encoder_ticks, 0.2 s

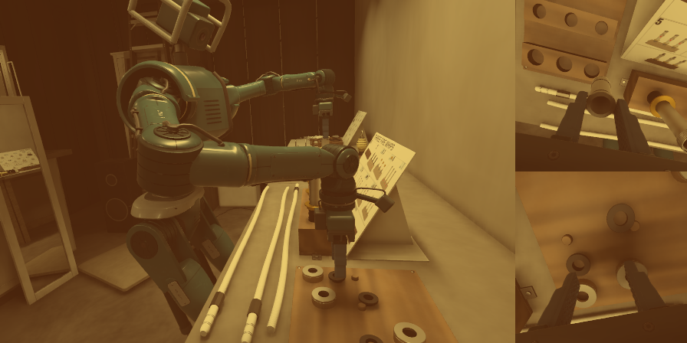R joints 58 60 -72 100 -107 82 38, 443 -314 64, 0 1 -100, 1 -100 -1, 54. L joints 110 59 -105 103 -80 89 43, 453 294 250, 1 0 -100, 0 -100 0, 33. Torso joints 416. Base. Camera 394 -874 388, -18 96 -23, 98 16 -7
2703,2728,1231,3185,830,2982,2481,54,3296,2718,851,3222,1139,3061,2538,33,416,0,0,2048

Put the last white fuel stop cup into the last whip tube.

2703,2728,1231,3185,830,2982,2481,54,3324,2682,881,3273,1178,3092,2627,0,416,0,0,2048
